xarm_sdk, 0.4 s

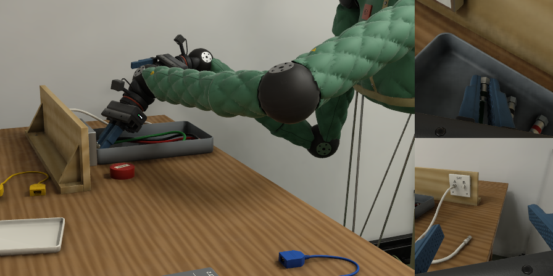R 725 -349 135, 91 41 -7, 41 -87 26, 110. L 889 68 23, 63 36 -68, 50 -87 0, 10. Camera 977 1632 452, -21 -94 -25, -98 22 0
right.set_servo_cartesian([725.3, -348.8, 134.8, 105.1, -74.2, 99.7])
right.set_gripper_position(850)
left.set_servo_cartesian([889.0, 67.9, 23.4, -179.9, -46.8, 29.7])
left.set_gripper_position(81)

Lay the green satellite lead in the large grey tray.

right.set_servo_cartesian([725.5, -348.6, 134.7, 105.1, -74.2, 99.7])
left.set_servo_cartesian([889.4, 68.4, 23.9, -179.8, -46.8, 29.6])
left.set_gripper_position(174)
